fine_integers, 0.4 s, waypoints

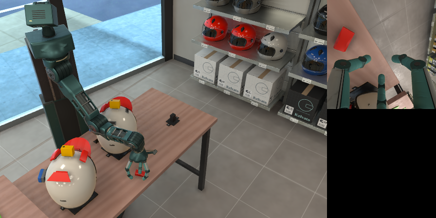R 546 190 109, 28 -21 -94, 75 -56 35, 58, tips 0 -37 152, 32 18 153, -33 19 152. Base. Camera 1570 -219 1424, -68 38 -62, 49 87 -1
54597,19017,10906,25151,12557,2327,5798,0,-3743,15240,3182,1837,15276,-3264,1885,15229,0,0,0

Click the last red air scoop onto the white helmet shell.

48078,23155,7134,28403,12396,363,5782,0,-3749,15238,3212,1824,15275,-3268,1898,15223,-10,0,6
